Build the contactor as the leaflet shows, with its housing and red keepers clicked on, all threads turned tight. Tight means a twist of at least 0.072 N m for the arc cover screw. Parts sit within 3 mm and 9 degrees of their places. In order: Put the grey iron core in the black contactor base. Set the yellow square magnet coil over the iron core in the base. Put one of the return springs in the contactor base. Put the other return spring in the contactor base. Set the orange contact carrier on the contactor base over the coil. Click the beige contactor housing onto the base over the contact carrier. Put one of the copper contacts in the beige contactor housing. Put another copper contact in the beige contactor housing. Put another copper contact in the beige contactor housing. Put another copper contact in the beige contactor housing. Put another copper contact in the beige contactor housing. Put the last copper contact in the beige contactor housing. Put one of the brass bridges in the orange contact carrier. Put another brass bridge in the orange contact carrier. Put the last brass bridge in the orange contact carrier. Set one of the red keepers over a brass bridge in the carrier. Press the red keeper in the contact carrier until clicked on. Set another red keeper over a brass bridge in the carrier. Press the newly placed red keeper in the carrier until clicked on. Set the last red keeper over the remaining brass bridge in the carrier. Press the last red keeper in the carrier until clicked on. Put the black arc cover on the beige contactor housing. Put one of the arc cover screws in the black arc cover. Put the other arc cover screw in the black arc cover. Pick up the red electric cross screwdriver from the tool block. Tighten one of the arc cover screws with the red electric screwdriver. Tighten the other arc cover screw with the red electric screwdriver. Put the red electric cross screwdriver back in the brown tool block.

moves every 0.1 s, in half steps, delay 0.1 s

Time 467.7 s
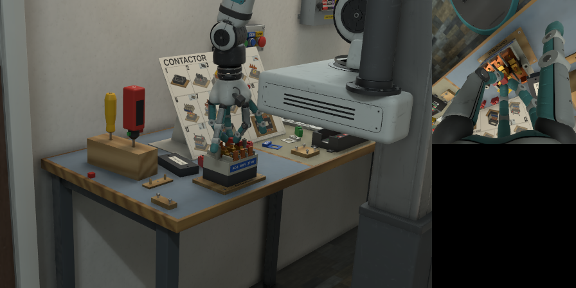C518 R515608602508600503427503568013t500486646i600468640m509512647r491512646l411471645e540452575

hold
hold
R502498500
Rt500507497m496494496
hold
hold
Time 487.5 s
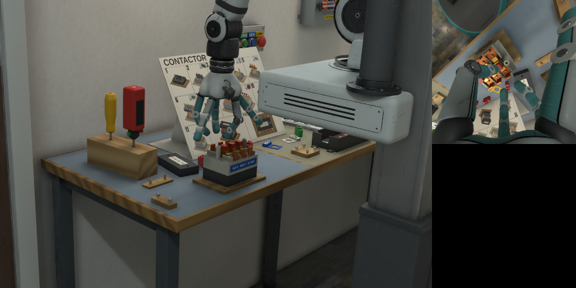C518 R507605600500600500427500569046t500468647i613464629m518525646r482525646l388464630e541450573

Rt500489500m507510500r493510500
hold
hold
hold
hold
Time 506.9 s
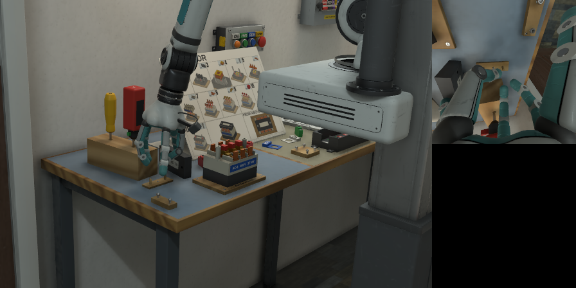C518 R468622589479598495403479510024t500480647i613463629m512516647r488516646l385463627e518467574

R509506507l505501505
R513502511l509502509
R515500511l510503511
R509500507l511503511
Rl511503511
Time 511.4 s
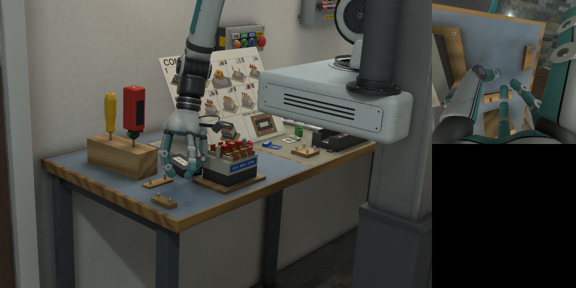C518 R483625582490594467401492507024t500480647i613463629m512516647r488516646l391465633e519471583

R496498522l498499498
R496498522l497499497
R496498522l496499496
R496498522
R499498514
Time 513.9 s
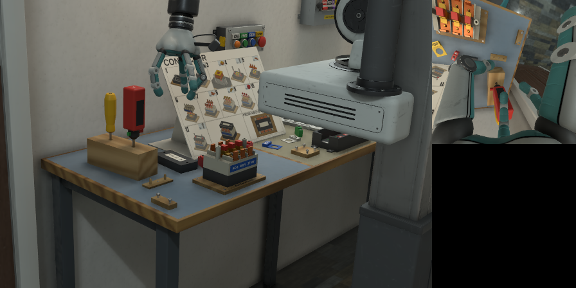C518 R477580601492597476402489486067t500458647i613463629m525534647r476533647l388464630e541449571

R472514603524446502500
R484554586522450502500
R500588562520458500500
R513608535516470500500
R520616516512480501500
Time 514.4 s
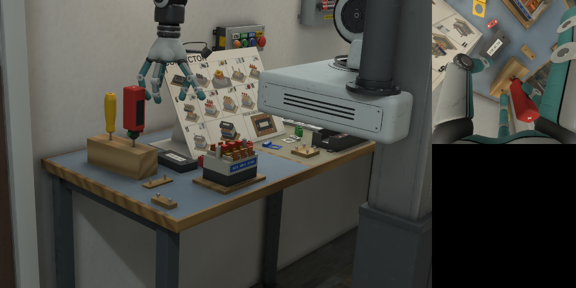C518 R472592624498600493418495444076t500454647i613463629m527537647r473537647l388464630e532458581

R525620508508484499500
R523616506508484499500
R518594504506488499500
R516568502504490500500
R510534501
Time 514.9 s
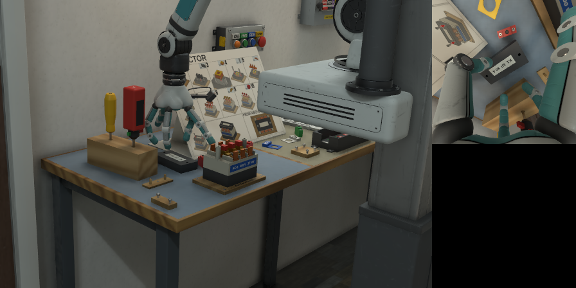C518 R477621627500600499426499432076t500454647i613463629m527537647r473537647l388464630e522473590

R506510499
hold
hold
hold
R502516502502504500500
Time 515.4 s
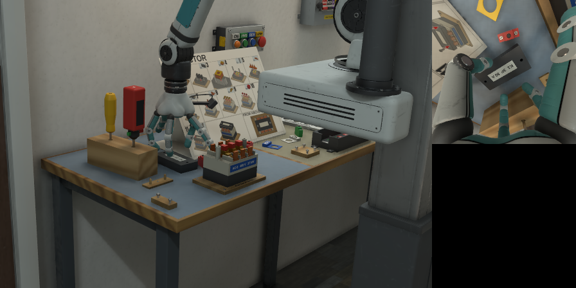C518 R478624627500600500428500431076t500454647i613463629m527537647r473537647l388464630e521476591

R504532502502506500500
R504536502
R502530502
R502516500
R504504500
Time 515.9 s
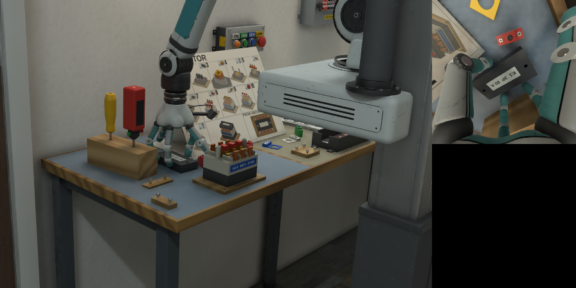C518 R478632627500600500426500433076t500454647i613463629m527537647r473537647l388464630e518481593

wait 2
Rt500502500m499499500r502498500
Rt500506500m497496500r503496500
Rr503495500
Rt500506500m497496500r503495500
Rt500506500m497496500r503495500
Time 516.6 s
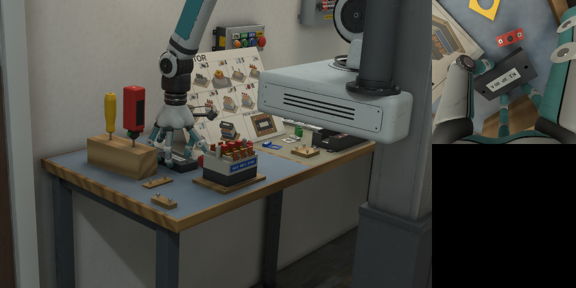C518 R478632627500600500426500433068t500459647i613463629m525534647r475534647l388464630e518481593

Rt500501500m497496500r504495500
Rt500502499m499499500r502498499
Rt500509497i498501502m497495498r504494497l501500500
Rt500516494i495502505m494492496r506490495l503501503
Rt500519493i494502505m492489496r508487495l506502505
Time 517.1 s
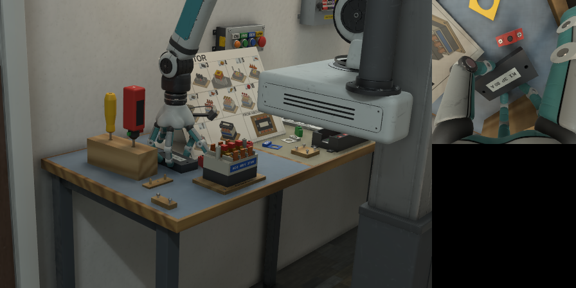C518 R478632627500600500426500433061t500461647i612464630m522531646r478531647l390464632e518481593

Ri494502505m493489496l506502505
Ri494502505m494488496r507487495l506502505
Ri494502505m495488496r507486495l506502504
Ri494502504l504501503
Ri494502504r506486495
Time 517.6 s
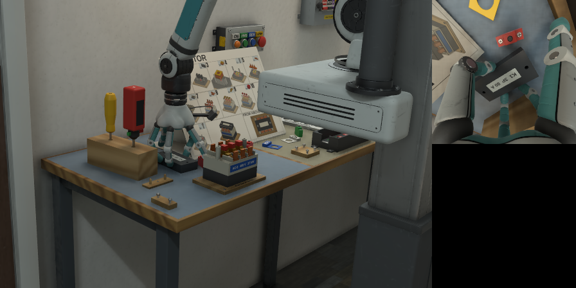C518 R478632627500600500426500433059t500463646i602467638m521531646r479531646l401468641e518481593

Ri493502504
R502492500i493502504m495488496
R502484500
R502470500i495502503r505485495
R500456502500502500500
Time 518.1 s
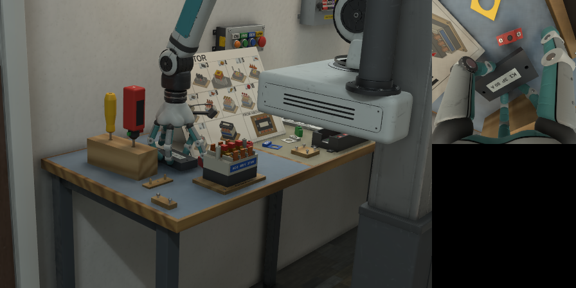C518 R478630627500600500426500433059t500462646i593470643m521531646r479531646l400467640e519480593

R497434506500504500500
R493418509498504500500
R492408505498506500500i499500500m496487496
R493408495500510500500
R500412478500518500500
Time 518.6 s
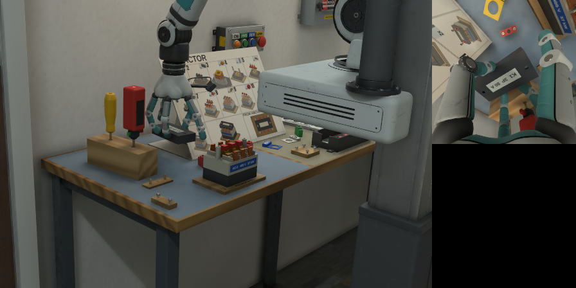C518 R476608628500600500422500437059t500462646i590471645m521531646r478531646l400467640e526466586

R506418461500524500500
R513426447500530500500
R520434440500538500500
R538452440498550500500i499500500m497487496r504485495
R557472444498562500500
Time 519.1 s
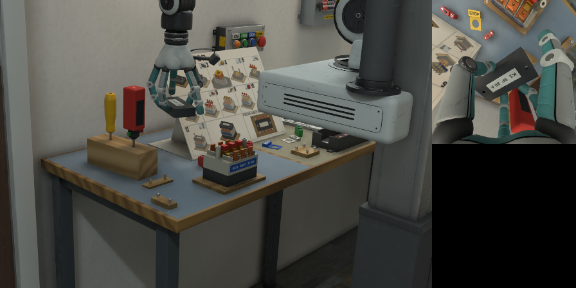C518 R479590616500600501408500461059t500462646i590471645m522531646r478531646l400467640e535454575

R572498459498570500500
R579518470500574500500
R582532478500576498500
R582536480498574498500
R585538482498574500500
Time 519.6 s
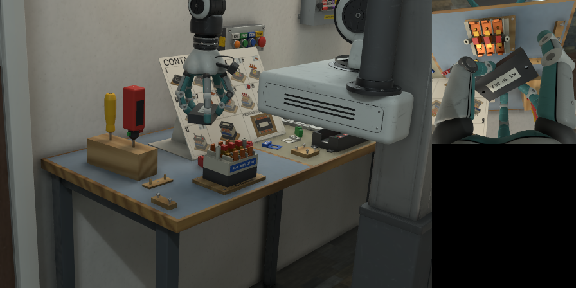C518 R499593606500600500404500527059t500462646i589471645m522531646r478531646l400467640e544447570

R581538482500570500500
R561540486502552500500m497486496r503484495
R537540492500530500500
R518526496500514500500
hold
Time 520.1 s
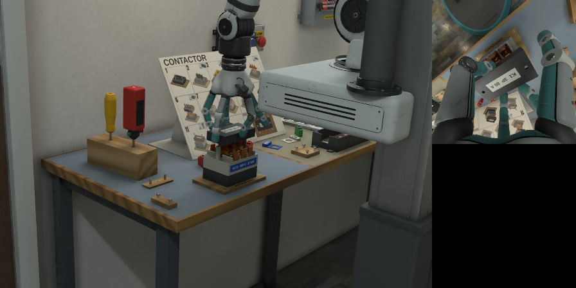C518 R514604603500600500427500568059t500462647i589471645m521530646r478530646l400467640e545448574

hold
R502498500
hold
Rm499486496
hold
hold
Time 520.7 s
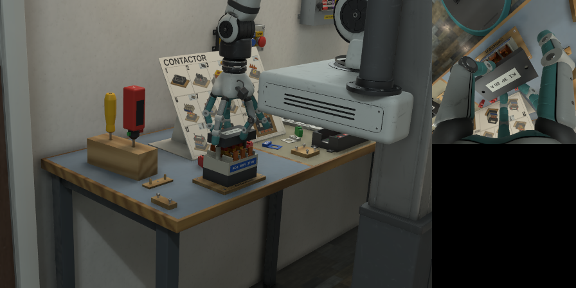C518 R514605603500600500427500569059t500462647i589471645m522530646r478530646l400467640e544449575

R502498500498498500500
R502500500
R502504500
R502506500
R502510500
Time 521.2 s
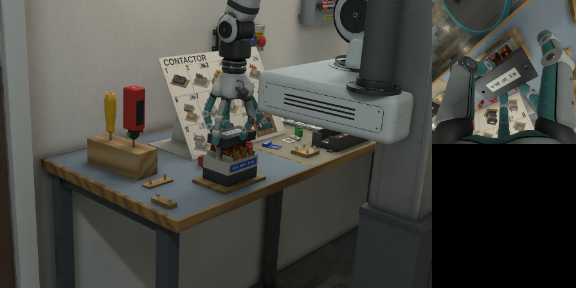C518 R514605603500600499427501568059t500462647i589471645m522530646r478530646l400467640e544449575

R504514500
R504518500r502485495
R502520500
R502512500
hold
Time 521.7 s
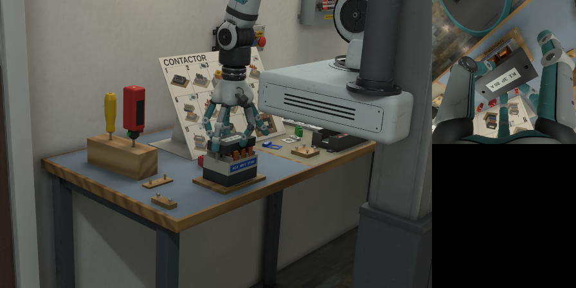C518 R514610603500600499427501568059t500462647i589471645m522530646r478530646l400467640e541452578

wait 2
R502500500
R502502500
R502506500
R502512500
R502518500500500502500
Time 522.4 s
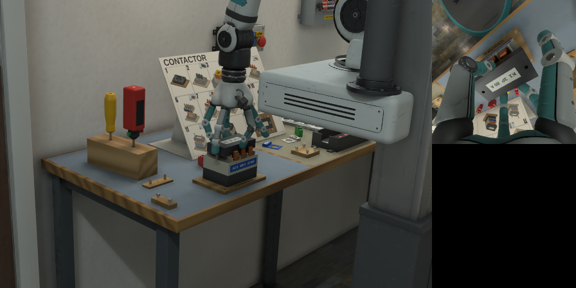C518 R514611603500600499427501568059t500462646i589471645m522530646r478530646l400467640e540453579

R502524500m493490496r509489496
R502528500
R502532500
hold
hold
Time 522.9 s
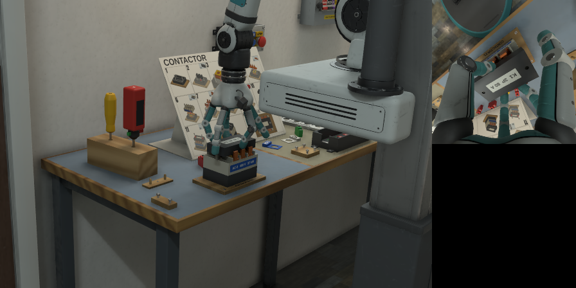C518 R514611602501600498427502568058t500463645i589471645m521531645r479530646l400467640e539453579

R500522500
R502512500
R502506500
R500500500
R500500500
